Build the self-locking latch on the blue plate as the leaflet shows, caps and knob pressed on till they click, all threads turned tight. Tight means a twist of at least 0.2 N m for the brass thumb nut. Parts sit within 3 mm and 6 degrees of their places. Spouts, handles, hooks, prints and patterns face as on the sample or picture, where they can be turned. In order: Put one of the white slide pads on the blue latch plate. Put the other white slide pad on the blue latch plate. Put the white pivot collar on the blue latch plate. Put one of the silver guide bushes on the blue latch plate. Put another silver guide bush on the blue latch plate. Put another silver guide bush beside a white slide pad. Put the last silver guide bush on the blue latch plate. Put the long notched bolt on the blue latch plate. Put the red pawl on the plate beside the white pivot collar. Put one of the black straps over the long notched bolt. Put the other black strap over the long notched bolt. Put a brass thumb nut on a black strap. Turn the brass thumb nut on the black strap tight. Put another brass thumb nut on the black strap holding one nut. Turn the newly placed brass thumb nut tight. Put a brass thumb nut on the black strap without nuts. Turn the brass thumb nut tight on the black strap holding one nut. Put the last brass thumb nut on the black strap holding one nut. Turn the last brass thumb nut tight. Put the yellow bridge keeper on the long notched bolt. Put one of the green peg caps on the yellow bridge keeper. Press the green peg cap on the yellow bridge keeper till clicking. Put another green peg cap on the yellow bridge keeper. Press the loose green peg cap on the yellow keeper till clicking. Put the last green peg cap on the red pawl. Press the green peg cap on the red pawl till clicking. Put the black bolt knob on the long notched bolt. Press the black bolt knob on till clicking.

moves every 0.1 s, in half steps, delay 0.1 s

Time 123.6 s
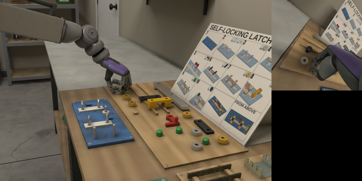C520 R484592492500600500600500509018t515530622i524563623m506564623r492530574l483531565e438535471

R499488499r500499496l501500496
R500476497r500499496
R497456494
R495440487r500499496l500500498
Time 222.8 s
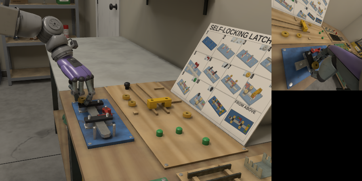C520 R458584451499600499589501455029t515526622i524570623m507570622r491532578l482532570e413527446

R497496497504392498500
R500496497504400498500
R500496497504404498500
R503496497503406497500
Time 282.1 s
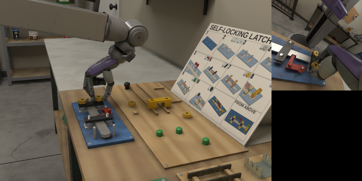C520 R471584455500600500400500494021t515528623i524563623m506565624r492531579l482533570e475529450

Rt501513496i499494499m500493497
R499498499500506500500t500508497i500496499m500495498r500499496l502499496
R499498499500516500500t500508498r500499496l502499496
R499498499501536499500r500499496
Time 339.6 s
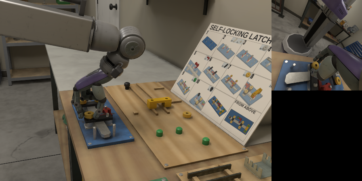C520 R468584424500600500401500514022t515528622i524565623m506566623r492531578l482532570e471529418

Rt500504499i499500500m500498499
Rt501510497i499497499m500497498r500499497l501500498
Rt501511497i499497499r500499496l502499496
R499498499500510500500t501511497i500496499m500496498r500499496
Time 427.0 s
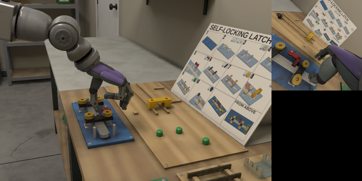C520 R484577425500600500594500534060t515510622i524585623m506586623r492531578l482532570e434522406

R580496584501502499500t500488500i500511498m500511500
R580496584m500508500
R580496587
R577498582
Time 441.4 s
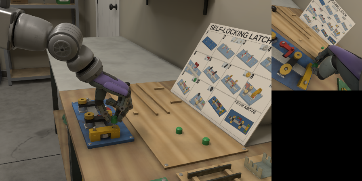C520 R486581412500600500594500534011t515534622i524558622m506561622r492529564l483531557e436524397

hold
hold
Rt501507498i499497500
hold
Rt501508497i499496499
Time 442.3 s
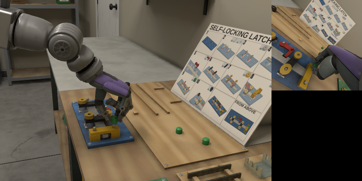C520 R486581412500600500594500534010t515534621i523558622m506561622r492529564l483531557e436524397

R499504501
R499506501
R499506499
R499506499
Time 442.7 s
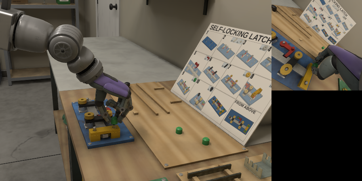C520 R486582413500600500594500534010t515534621i523558622m506561622r492529564l483531557e437525397

R499508499
R499512499
R499510499
hold
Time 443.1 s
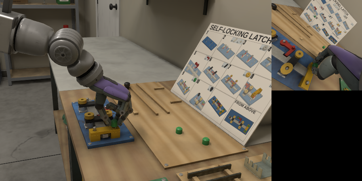C520 R486584413500600500594500534010t515534621i523558622m506561622r492529564l483531557e437527397

hold
Rt500506499i500497500m500496499
hold
Rt500504499i499498500m500497499
Rt500502499i499499500m500499499r500500499
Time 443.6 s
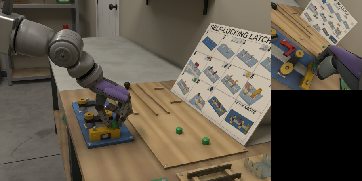C520 R486584413500600500594500534011t515534622i524558622m507561622r492529564l483531557e437527397

R499496499t500500499i500501500m500500499r500500501l501500500
Ri500501500m500501500r499500500l499500500
R499494499t500499500i500501500m500501500r500500499l499500500
Rt500499500i500502500m500501500r500500499l500500501
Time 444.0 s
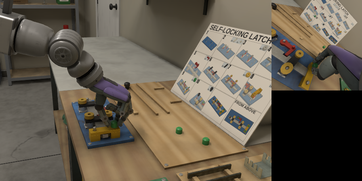C520 R486584413500600500594500534013t515533622i524559622m507562622r492529565l483531557e437527397

R500492500t500497500i500503500m500503500l501500500
R499486499
R497480497t500497500i500503500r500500503l500500503
R490480490i500503500r499501506l500500505
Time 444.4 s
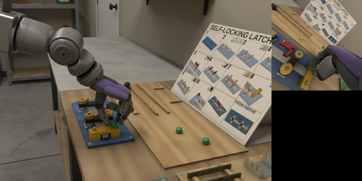C520 R486582413500600500594500534018t514530621i524562622m507565622r492529565l483531557e437525397

R483484483l500501510
R480490478t501499500i500502500m500501500r499502509l500500506
R483494481i500502500
R490498488i500502501l500500505
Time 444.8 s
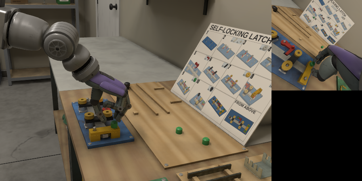C520 R483580410500600500594500534021t515529622i524565622m507566622r492530574l482531565e433523394

R494498494r500501503l500501506
hold
Rl500501502
Rl500501501
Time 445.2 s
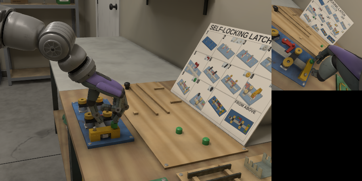C520 R482580409500600500594500534023t515529621i524567623m507567622r491531578l482532570e433523394

Rl500501501
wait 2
R499504499
R499508499
R499512499
R499514499
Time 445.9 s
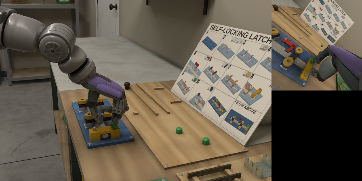C520 R482581409500600500594500534023t515529621i524567623m507567622r491531578l482532570e433524394

R499516499
R499522499
R499526499
R496528499500500503500i500500499
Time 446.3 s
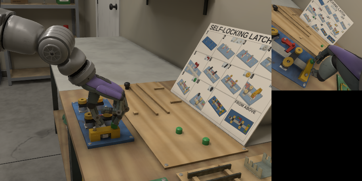C520 R483581409502600501594498534022t515529621i524566623m507567622r491531578l482532570e433525394

R496530499
hold
R497518497
R497506497
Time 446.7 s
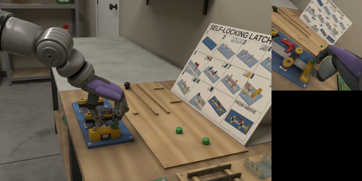C520 R483582409503600502594496534023t515529621i523567622m507567622r491531578l482532570e433526393

R497496497i501500501
R499486499
R499486499
hold
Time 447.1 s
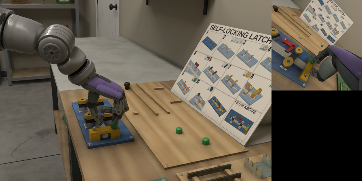C520 R483580409500600501594499534023t515529621i524567623m507567622r491531578l482532570e433524394

Ri499499500
hold
hold
R504492498t500498501i500502500m500502501
R516488498i500502500
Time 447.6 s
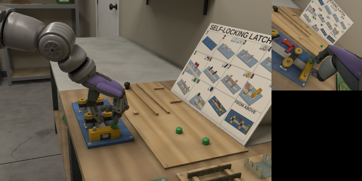C520 R483579409500600501594500534023t515528622i523566623m507567623r491531578l482532570e433523394

R537486496m500501500
R558488494
R582492492
R597496490
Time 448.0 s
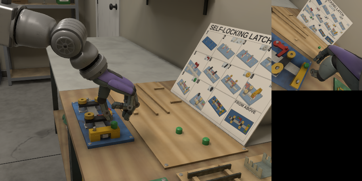C520 R491577408500600501594500534026t515527622i523568623m507568623r491531578l482532570e439522393

R606498490
R610496492
R610498492
R609498490499500499500
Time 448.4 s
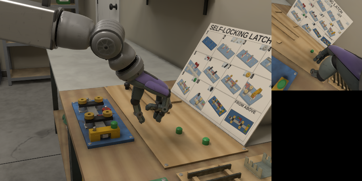C520 R512577407499600501594500534026t515527622i523568623m507568623r491531578l482532570e459522392

R606500490
R602502492
R590506492
R575510494
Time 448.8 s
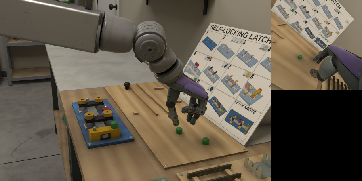C520 R535578405499600500594501535026t515527622i523568623m507568623r491531578l482532570e485523391

R547514495
R524514498
R507508498
hold
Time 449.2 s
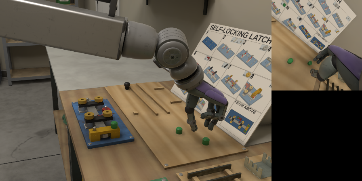C520 R542581404500600500594500534026t515527622i523568623m507568623r491531578l482532570e492526390

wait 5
R499496501
hold
hold
R497498500
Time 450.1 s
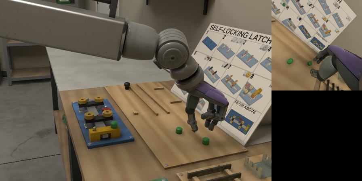C520 R542581404500600500594500534026t515527622i523568623m507568623r491531578l482532570e492526390

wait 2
R504504504
R512514511
R519532515
R519546515
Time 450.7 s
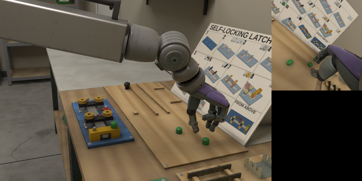C520 R544584406500600500594500534026t515527622i523568623m507568623r491531578l482532570e494529392

R510546510
R503534506t500503500i500497500m500499501
R499518501t500507500i500494500m500496501
R497508500m500495500
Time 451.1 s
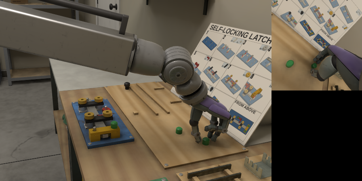C520 R546591407500600500594500534024t515528622i523567623m507567623r491531578l482532570e496535393

Rt500506499i500494499m500494499
Rt500505499i500495499m500494499
Rt500504500i500496499m500494500
Rt500499500i500498500m499500500
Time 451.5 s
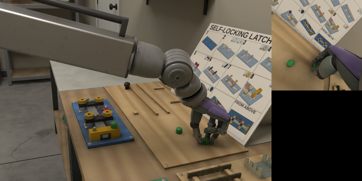C520 R546592407500600500594500534012t515533622i524560622m507562623r491531578l482532570e496536393

Rt500503498i500502500m499499499
R499498499t501508496i500501500m499497497r500499497l501500498
Rt501513495i499497499m500494497r500499496l501499496
Rm500493497l502499496
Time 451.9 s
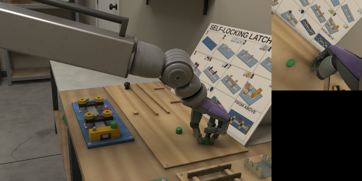C520 R546592407500600500594500534011t516535621i524561623m506562623r492531577l482532569e496536393

Rt500509497r500499496l502499496
Rr500499496l501499496
Rr500499496l501499496
Rr500499496l501499496
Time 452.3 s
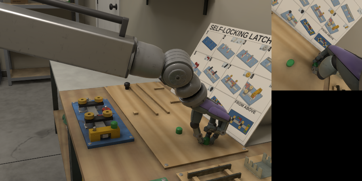C520 R546592407500600500594500534010t516536621i523560622m506562622r492530572l484530562e496536393

Rr500499496l501500496
hold
Rr500499496l500500498
hold
R497494500r500500496l500500498
R497486500
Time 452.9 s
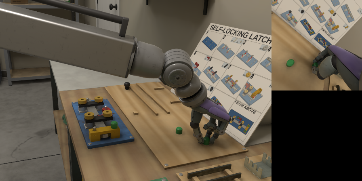C520 R546592407500600500594500534010t515536621i523560622m506562622r492528567l484530558e496536393

R497472500
R492450500t499509497r500500497l500501500
R479432499
R445430500
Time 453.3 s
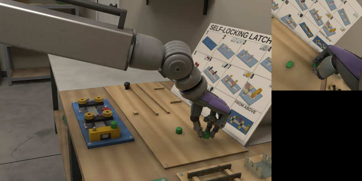C520 R544584407500600500594500534010t515536621i523560622m506562622r492528565l483531556e494529393

R411446501
R385468501
R377484499
R374496499
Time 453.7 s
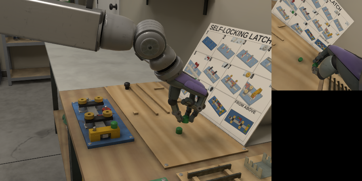C520 R528577408500600500594500534010t515535621i523560622m506562623r492528565l483531556e481522393

R373498500
R373500503
R371500502
R371502502
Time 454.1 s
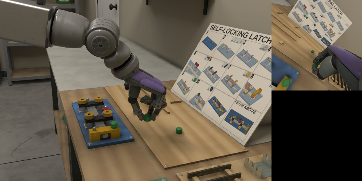C520 R503577408501600500594499534010t515535621i523560622m506562623r492528565l483531556e457522393

R376502500
R387506500
R404512500
R435516499
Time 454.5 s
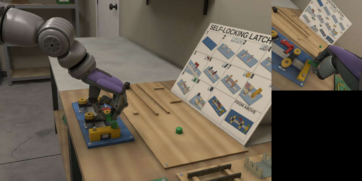C520 R478578408501600500594499534010t515535621i523560622m506562623r492528565l483531556e429522393

R462516500
R484512499
hold
R499500499
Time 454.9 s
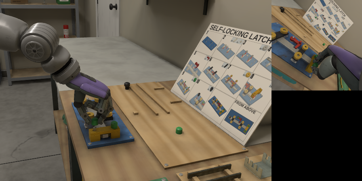C520 R474581408500600500594500534010t515535621i523560622m506562623r492528565l483531556e424524393

Rt501508497m500492497
hold
hold
hold
hold
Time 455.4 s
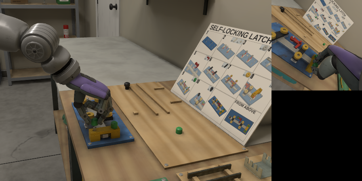C520 R474581408500600500594500534010t515535621i523560622m506561622r492528565l483531556e424524393

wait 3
R499500499
R497502500
R497504500
R497506500
R499508499
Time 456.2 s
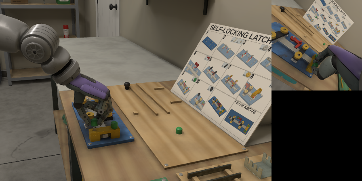C520 R473581408500600500594500534010t515535621i523560622m506561622r492528565l483531556e424524393

R499510499
R499510499
R499510499
R499506499t499509498m500493498
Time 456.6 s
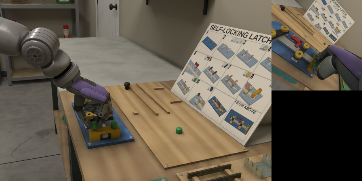C520 R473584408500600500594500534010t515535621i523560622m506561622r492528565l483531556e424526393

R499502499
hold
hold
hold
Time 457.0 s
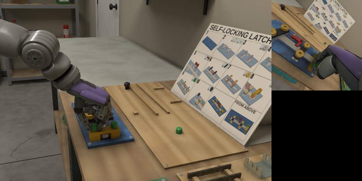C520 R473584408500600500594500534011t514535622i523560622m507562623r492528565l483531556e424527393

Rt500505499i500499500m499496499
R499496499t501500500i500501500m500500499r500500499
Rt500499500m500501500r500499500
R499496499i500501500r499500500
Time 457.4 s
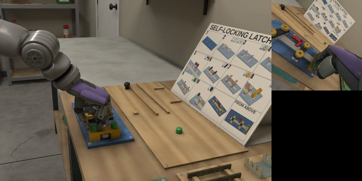C520 R473584408500600500594500534012t514534622i523560622m506562623r492528565l483531556e424527393

R499496499t500499500i500501500m500501500r500500499
R497492500i500502500m500501500r500501500
R497486500t500496500i500504500m500504500
R499480499i500503500
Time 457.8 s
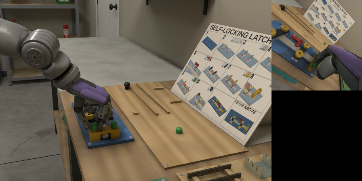C520 R473584408500600500594500534015t514533622i523562622m507564623r492528565l483531557e424526393

R493480490i500503501r500500503l500500502
R484484482r499501505l500500508
R480488478r499501505l500499508
R483494481r500501504l499500506
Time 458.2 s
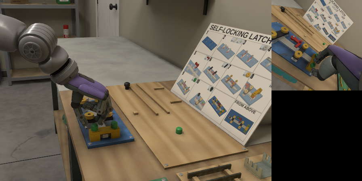C520 R472580406500600500594500534022t514529622i523566623m507567623r492529569l483531561e422523391

R490498488t501499500r500501503
Ri500501500r500501503l500501502
Rl500501502
R499498499r500501503l500501502
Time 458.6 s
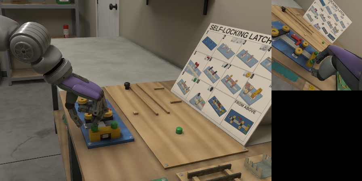C520 R470580404500600500594500534023t515528622i523566623m507567623r492531574l482531566e421523390

Rr500501503l500501502
Rr500501503l500501505
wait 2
R499502499
R499508499
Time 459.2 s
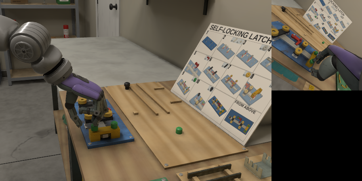C520 R470580404500600500594500534023t515528622i523567623m507567623r492532578l482532570e421523390

R499512499
R499514499
R499516499
R496522499
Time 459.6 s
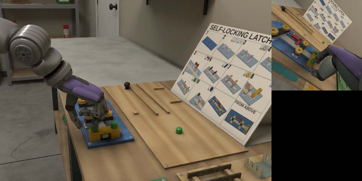C520 R470581404501600500594499534023t515528622i523567623m507567623r492532578l482532570e421524390

R496524499
R496528499
R497530497i501500500
hold
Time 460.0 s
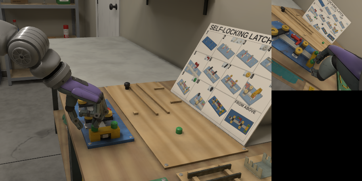C520 R470581404503600502594497534023t515528622i523566623m507567623r492532578l482532570e420525390

R497520497
R497508500
R497498500
R497488500
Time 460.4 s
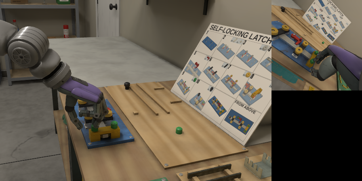C520 R470581404501600501594498534023t515528622i524566623m507567623r492532578l482532570e420524390

R497486500
hold
hold
hold
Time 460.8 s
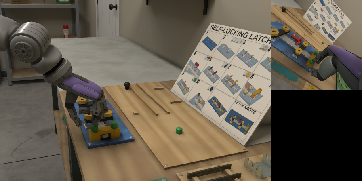C520 R470580404500600500594500534023t515528622i524567623m507567623r492532578l482532570e421523390

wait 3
R507494501t500499500i500501500m500501500
R521488504
R546486510
R570490517
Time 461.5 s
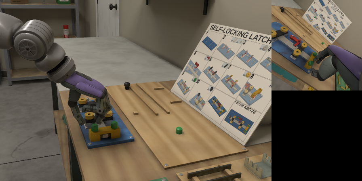C520 R473578405500600500594500534025t515528622i524567623m507568623r492532578l482532570e423522391

R595494522
R612496527
R618498527
R620498528
